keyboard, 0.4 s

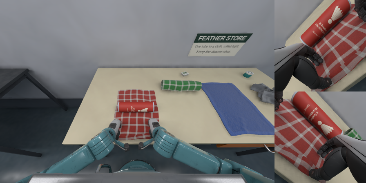R 82 556 181, 0 100 0, -1 0 100, 48, tips 15 15 124, 21 79 125, 4 79 125. L -109 554 174, 0 100 -1, 1 -1 -100, 48, tips 15 -15 124, 21 -79 126, 5 -79 125. Base. Head 0 49. Camera 1372, 0 75 66, 100 0 0

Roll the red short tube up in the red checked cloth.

R> f3 L> f4
